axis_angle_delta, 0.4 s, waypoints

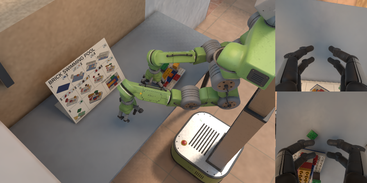R 425 203 63, 1 1 -100, 94 35 1, 28, tips 19 -22 130, 18 22 131, -18 22 130, -18 -22 130. L 405 447 70, 0 0 -100, -8 100 0, 39, tips 19 27 147, 18 -28 146, -18 -27 146, -18 27 146. Base. Camera -45 920 1249, 36 -44 -82, -77 -64 0

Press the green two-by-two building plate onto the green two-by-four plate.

right position: -3.6 0.3 -1.3; rotation: -0.30 0.27 0.91 2.0; gripper: 2.8; thumb: 0.0 0.0 -0.1; index: 0.0 0.1 0.0; middle: 0.0 0.1 0.0; ring: 0.0 0.0 0.0
left position: 0.1 0.1 -0.1; rotation: 0.18 0.96 -0.21 0.4; gripper: 3.9; index: 0.0 0.0 0.0; middle: 0.0 0.0 0.0; ring: 0.0 0.0 0.0
base: 0.0 0.1 0.0
